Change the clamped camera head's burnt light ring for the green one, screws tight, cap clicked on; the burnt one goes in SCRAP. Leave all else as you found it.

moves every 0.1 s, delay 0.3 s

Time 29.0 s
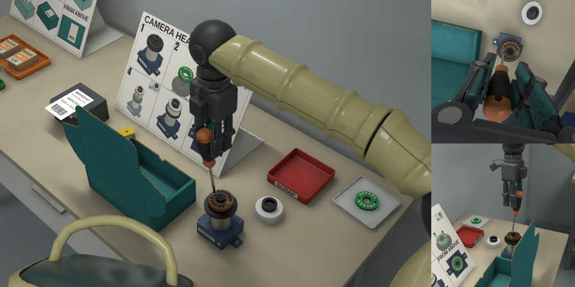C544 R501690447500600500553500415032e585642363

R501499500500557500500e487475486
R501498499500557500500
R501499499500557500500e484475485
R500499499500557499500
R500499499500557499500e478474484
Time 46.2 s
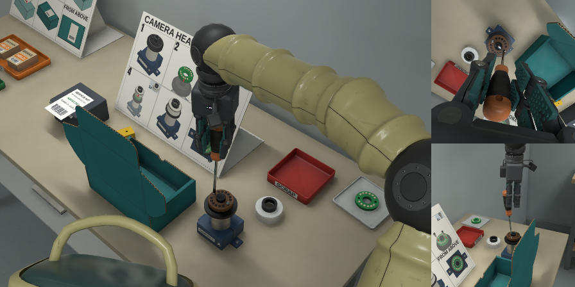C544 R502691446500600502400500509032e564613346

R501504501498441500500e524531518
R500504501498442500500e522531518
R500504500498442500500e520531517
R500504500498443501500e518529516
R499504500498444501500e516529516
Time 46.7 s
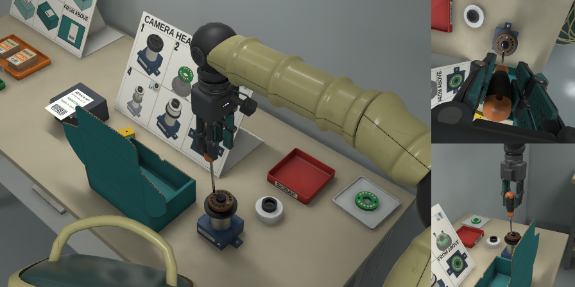C544 R502691447501600501445501417032e578628355

R499504500498444501500e513529516
R498504500498445500500e510528515
R498504499498444500500e509527515
R499504499498445500500e508526514
R499503499499445500500e507525513
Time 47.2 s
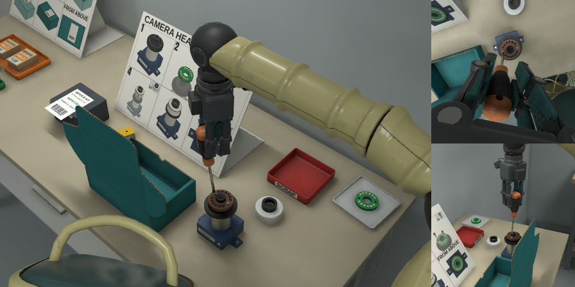C544 R502691447500600501543501410032e585642363

R499503499499444500500
R499500500499459500500e503517509
R500496500500481500500
R500495501500509500500
R501495500500535500500e497485493
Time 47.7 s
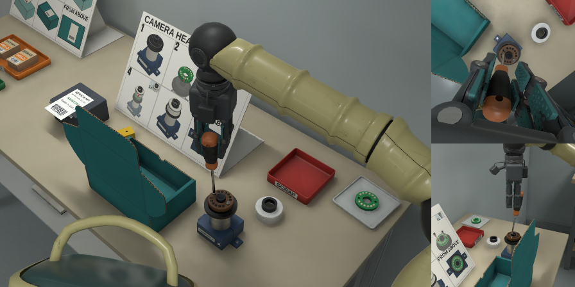C544 R501691447501600500598499482032e588653368

R501498500500550500500e496481490
R502500501501554500500
R501499500501554500500e493477488
R500498499500554500500
R501500500500554500500e490477488
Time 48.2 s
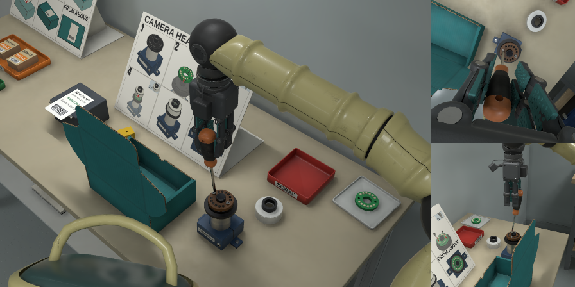C544 R502690447500600500577500436031e587648366

R501499500500555500500
R501499499500557500500e487475486
R501498498500557499500
R501499499500557499500e484474485
R500499499500557500500
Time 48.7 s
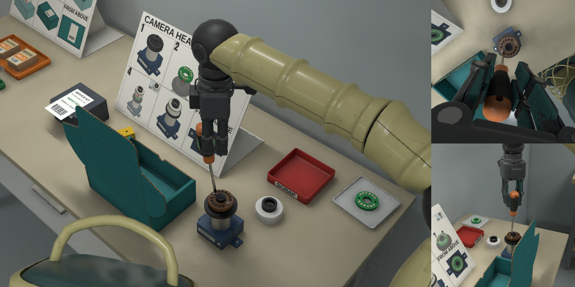C544 R502689447500600500475500403031e580632357

R500500499500557500500e480474484
R500499499501558500500e476474484
R500499499501559499500
R500499499500559500500e469474483
R499499499500560500500e467475484
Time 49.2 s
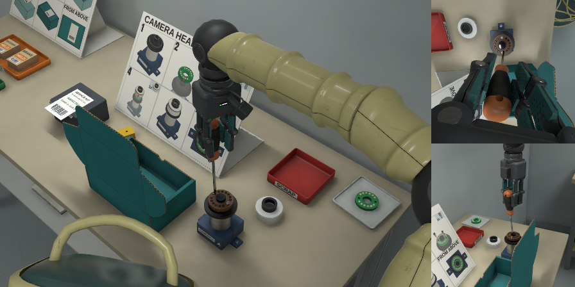C544 R502689446499600500403499476031e569618349

R499499500500560500500
R499498500501559499500e460477485
R499498500501560499500
R499499500500559500500e455482486
R499499500500552500500
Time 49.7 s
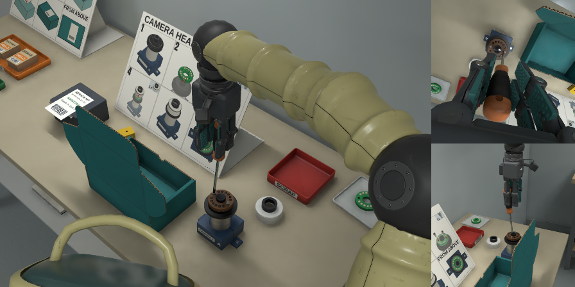C544 R501689446500600500436500577031e550604341

R499499501501540499500e466491492
R500499501501525499500
hold
hold
hold
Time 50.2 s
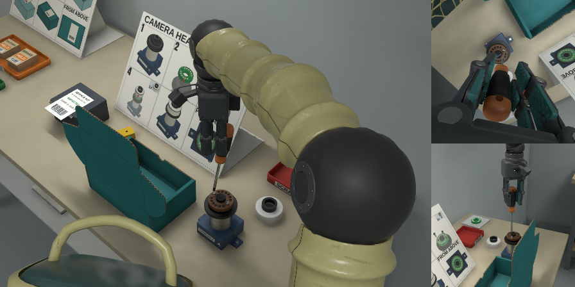C544 R501689446500600501514499599031e531598335

R499505499
R500509499
R500507499
hold
hold
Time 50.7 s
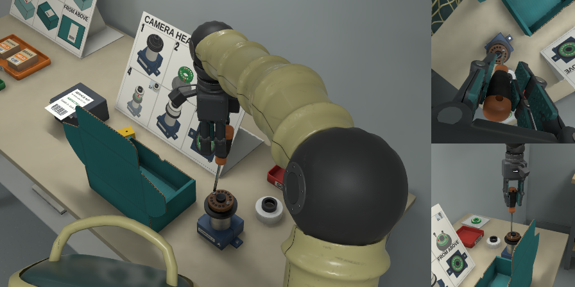C544 R501691446500600501515499599032e530598336

R500503500
R500503500499497501500
R500503500499477500500
R500503499499456500500e539511510
R501503499499446501500
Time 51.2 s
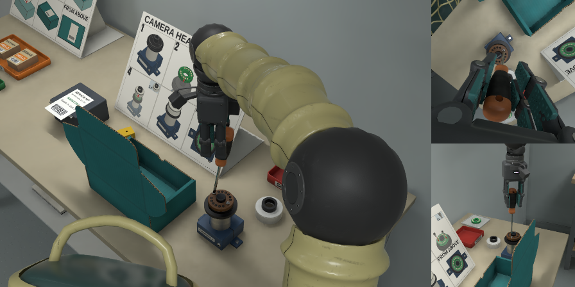C544 R501691446500600501514499599031e530598335

R502503499498443502500e551520516
R501503499497443501500
R501503499497443500500e544525519
R501503499497444500500
R502504499497443500500e537529520
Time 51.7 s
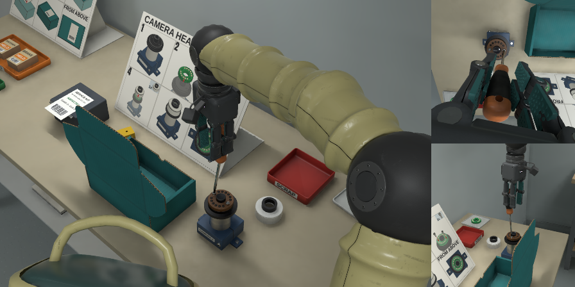C544 R502691446500600502428499569032e552605341

R501504499497443500500e534530520
R501504500497444500500e529530519
R501504501498443500500e526530519
R501504501498443500500e524530519
R500504501498444500500e522529518
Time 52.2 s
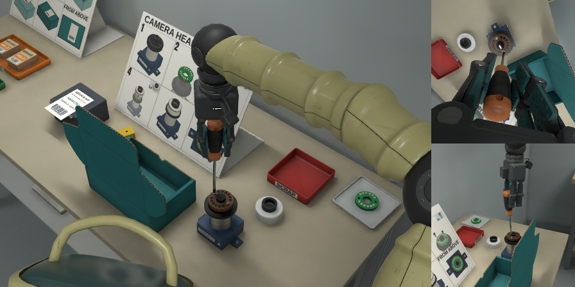C544 R502690446500600501404500473031e570618349

R500504501499444500500e519529517
R499504501499443501500e518530517
R499504500498444501500e516530517
R499504500498443500500e513529516
R498504500498443500500e511528516
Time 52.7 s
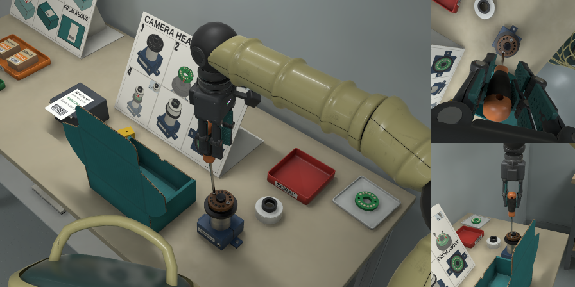C544 R502690447501600501465501406031e579630356

R498504500498444500500e509527515
R499504499498443500500e508527515
R499504499499443500500e507526514
R499503499499444500500e506525513
R499503499499445500500
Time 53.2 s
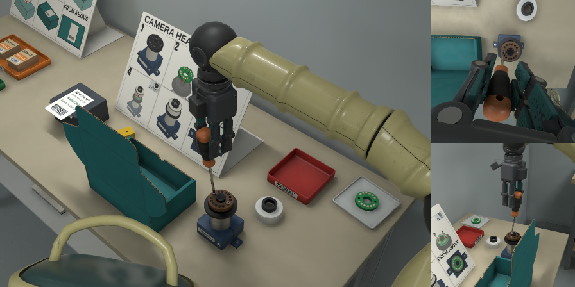C544 R501691447500600501571500430031e587646365

R499502499499448500500e504521510
R499496500500466500500e500505503
R500490501500489500500e495484494
R501489500500518500500
R502494499500542500500
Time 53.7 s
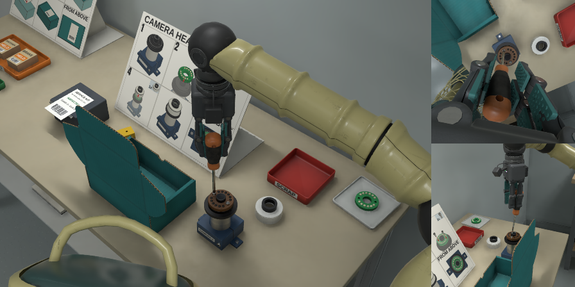C544 R501690447500600500599499512031e588655370

R504499499500553500500e496477485
R505499497501555500500e497478485
R506499495501556499500e497477483
R507499495500557499500e495474482
R507499495500556500500e494475481
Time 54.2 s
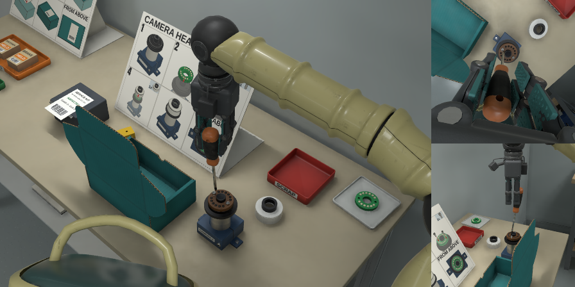C544 R503688446500600500583500445031e586642362

R508499494500556500500e494474480
R508499493500556500500e492474479
R507499493500555500500e489473478
R507499494500556500500e486473478
R506499494500556499500e484473479
